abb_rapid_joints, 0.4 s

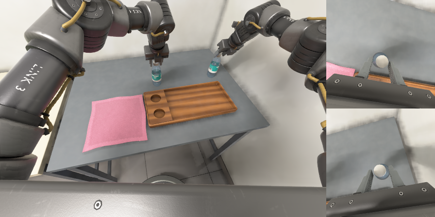R joints 98 23 -108 43 -52 9 -76, 814 -317 162, 53 12 -84, 22 -97 0, 43. L joints 107 -9 -126 53 -63 13 -11, 720 53 161, 39 9 -91, 23 -97 0, 43. Torso joints 686. Base. Camera 123 1 572, 58 1 -81, 2 -100 0
T_ROB_R: MoveAbsJ [97.7,23.1,-107.7,42.7,-52.0,9.4,-76.5], vmax, fine, tool0;
T_ROB_R: g_MoveTo 43.0;
T_ROB_L: MoveAbsJ [107.4,-8.9,-126.0,52.7,-62.7,13.3,-11.3], vmax, fine, tool0;
T_ROB_L: g_MoveTo 43.0;
Set_torso [685.7];
Set_base [0.0,0.0,0.0];

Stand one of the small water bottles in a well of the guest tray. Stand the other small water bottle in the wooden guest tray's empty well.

T_ROB_R: MoveAbsJ [97.5,22.9,-107.7,42.3,-51.8,9.5,-76.5], vmax, fine, tool0;
T_ROB_R: g_MoveTo 24.0;
T_ROB_L: MoveAbsJ [107.3,-8.8,-126.1,52.7,-62.7,13.3,-11.4], vmax, fine, tool0;
T_ROB_L: g_MoveTo 24.0;
